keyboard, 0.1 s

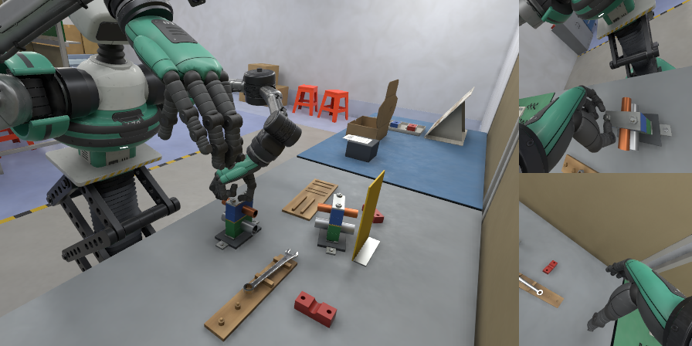R -69 122 349, 0 100 0, 82 0 -58, 96, tips 15 -12 123, 21 106 124, 4 106 125, -13 107 122, -28 104 102. L -44 373 636, 1 100 1, 100 -1 -5, 11, tips 18 -28 107, 18 -66 108, 7 -43 71, -10 -40 62, -22 -40 56. Base. Camera 483, 2 42 91, 100 -6 0

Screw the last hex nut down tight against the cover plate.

L> d1 q12 x1 ring 0 0 1 little 0 0 2
